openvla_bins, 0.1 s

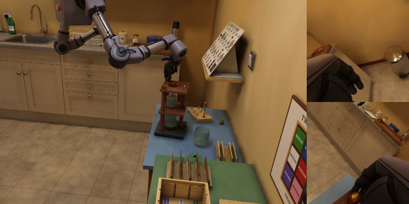R 87 -137 1534, -5 91 40, -23 -40 89, 19, tips 16 30 124, 22 64 125, 5 63 125, -11 40 65, -27 38 59. L -301 -393 2025, -5 89 46, -89 16 -42, 31, tips 15 -24 125, 23 -70 125, 5 -69 125, -11 -40 66, -27 -37 59. Base. Camera 792, 5 -91 -40

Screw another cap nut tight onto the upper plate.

128 129 128 125 158 140 6 128 127 129 129 129 129 128 128 128 128 128 128 128 128 128 128 128 128 128 128 128 82 128 128 128 128 128 128 128 128 128 128 128 128 128 128 128 128 128 128
